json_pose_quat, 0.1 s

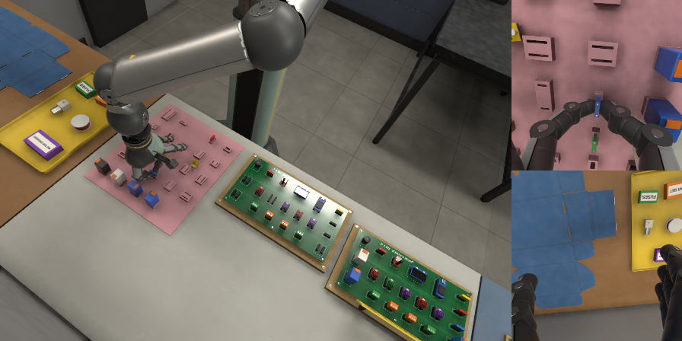R 536 -449 333, 0 0 -100, 0 100 0, 126, tips 0 -75 145, 23 74 147, 0 74 147, -23 74 147. L 547 94 24, -8 -1 -100, 100 4 -8, 0, tips 0 10 144, 23 -102 130, 0 -7 146, -23 -102 130. Base. Camera 795 484 728, -51 -21 -84, -56 82 13
{"right": {"position": [0.536, -0.449, 0.333], "rotation": [0.001, 0.000, -1.000, -0.001], "gripper": 0.126, "thumb": [0.000, -0.075, 0.145], "index": [0.023, 0.074, 0.147], "middle": [0.000, 0.074, 0.147], "ring": [-0.023, 0.074, 0.147]}, "left": {"position": [0.547, 0.094, 0.024], "rotation": [0.028, -0.692, -0.720, 0.031], "gripper": 0.000, "thumb": [0.000, 0.010, 0.144], "index": [0.023, -0.102, 0.130], "middle": [0.000, -0.007, 0.146], "ring": [-0.023, -0.102, 0.130]}, "base": [0.000, 0.000, 0.000]}

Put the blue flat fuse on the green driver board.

{"left": {"position": [0.548, 0.094, 0.023], "thumb": [0.000, -0.011, 0.133], "index": [0.023, -0.096, 0.135], "middle": [0.000, 0.021, 0.129], "ring": [-0.023, -0.096, 0.135]}}
